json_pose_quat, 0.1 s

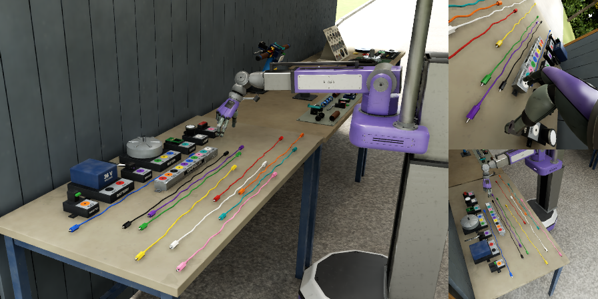R 680 33 104, 18 -17 -97, 27 96 -12, 93, tips 15 -10 122, 24 103 119, 6 105 123, -9 31 78, -18 32 71. Base. Camera 109 1980 805, 27 -89 -37, -96 -29 1
{"arm": {"position": [0.680, 0.033, 0.104], "rotation": [0.099, 0.130, 0.984, -0.072], "gripper": 0.093, "thumb": [0.015, -0.010, 0.122], "index": [0.024, 0.103, 0.119], "middle": [0.006, 0.105, 0.123], "ring": [-0.009, 0.031, 0.078], "little": [-0.018, 0.032, 0.071]}, "base": [0.000, 0.000, 0.000]}

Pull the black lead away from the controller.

{"arm": {"position": [0.671, 0.047, 0.094], "rotation": [0.085, 0.100, 0.990, -0.053], "middle": [0.005, 0.105, 0.123], "little": [-0.018, 0.033, 0.071]}}
